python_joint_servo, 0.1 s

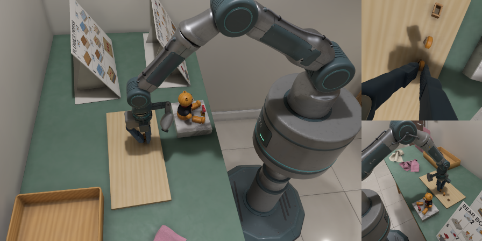R joints -4 54 90 0 40 -93, 622 38 37, -6 -1 -100, -99 -12 7, 8. Torso joints 249. Base. Camera 585 723 970, -8 -63 -77, -100 6 5
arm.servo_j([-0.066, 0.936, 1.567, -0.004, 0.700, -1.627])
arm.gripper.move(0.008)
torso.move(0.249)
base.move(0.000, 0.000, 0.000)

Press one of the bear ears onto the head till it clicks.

arm.servo_j([-0.066, 0.931, 1.569, -0.004, 0.703, -1.627])
arm.gripper.move(0.000)
